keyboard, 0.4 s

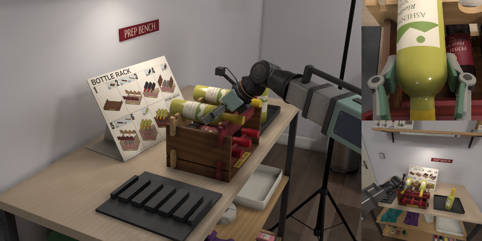R 94 463 1160, -64 69 34, 47 0 88, 59. Camera 642, 0 38 93, 100 0 0

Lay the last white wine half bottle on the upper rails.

> f1 z14
